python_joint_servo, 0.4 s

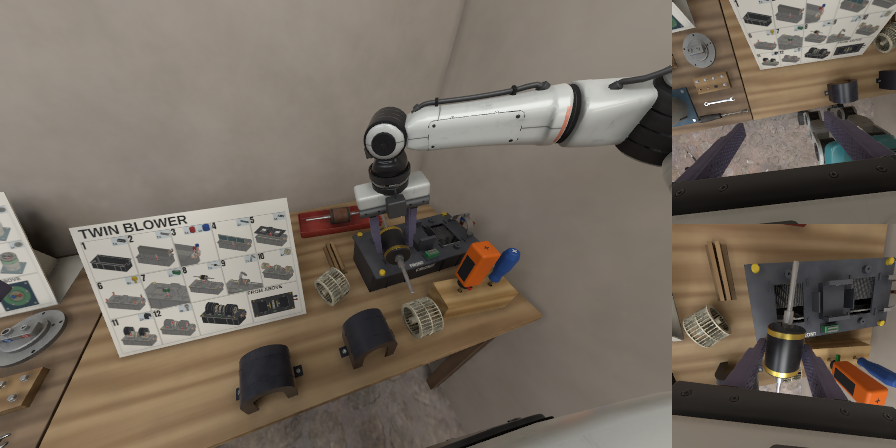R joints 112 38 -114 101 99 -89 67, 461 -238 185, -2 -22 -98, -16 -96 22, 59. L joints 149 65 -113 112 -56 110 -132, 330 320 387, 0 0 -100, 0 -100 0, 128. Torso joints 407. Base. Camera 152 -21 562, 72 -19 -67, -25 -97 0
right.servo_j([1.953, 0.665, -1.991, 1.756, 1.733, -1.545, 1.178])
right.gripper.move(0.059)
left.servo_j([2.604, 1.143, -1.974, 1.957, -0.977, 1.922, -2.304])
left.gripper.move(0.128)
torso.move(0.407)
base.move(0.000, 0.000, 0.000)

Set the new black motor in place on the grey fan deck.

right.servo_j([1.954, 0.721, -1.994, 1.677, 1.758, -1.548, 1.338])
right.gripper.move(0.049)
left.servo_j([2.605, 1.146, -1.974, 1.960, -0.977, 1.923, -2.304])
